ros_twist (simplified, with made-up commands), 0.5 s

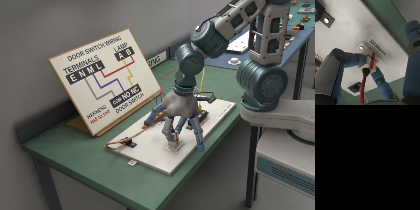R 384 278 59, 22 8 -97, -18 98 4, 18, tips 0 -17 156, 99 0 155, 0 20 157, -98 0 155. Base. Camera -187 862 601, 65 -60 -47, -70 -71 -8

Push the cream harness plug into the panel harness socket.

twist: {linear: {x: 0.001, y: 0.000, z: -0.017}, angular: {x: 0.06, y: 0.02, z: -0.01}}
gripper: {position: 0.003}
thumb: {thumb_x: 0.000, thumb_y: 0.001, thumb_z: -0.003}
index: {index_x: 0.000, index_y: 0.000, index_z: 0.000}
middle: {middle_x: 0.000, middle_y: 0.002, middle_z: 0.006}
ring: {ring_x: 0.002, ring_y: 0.000, ring_z: 0.000}
cmd_vel: {linear: {x: 0.000, y: 0.000}, angular: {z: 0.000}}
